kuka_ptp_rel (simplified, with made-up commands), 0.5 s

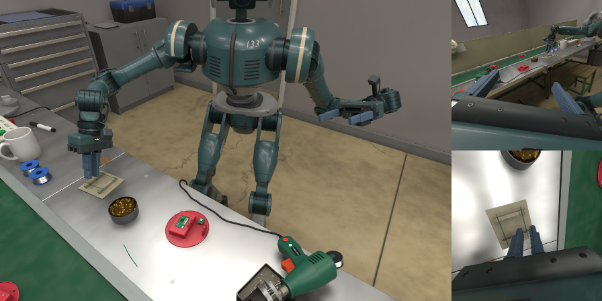R joints 50 54 -44 101 -124 85 -46, 538 -322 804, 40 -1 -92, 90 -18 39, 14. L joints -32 22 65 128 -52 85 -81, 256 345 931, 63 -77 -7, -73 -56 -40, 110. Torso joints 266. Base. Camera 989 207 1310, -78 -21 -59, -26 97 0

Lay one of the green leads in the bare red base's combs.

R: PTP_REL {A1 -1.45, A2 -1.34, A3 -1.49, A4 -2.63, A5 -2.39, A6 -3.07, A7 -0.68}
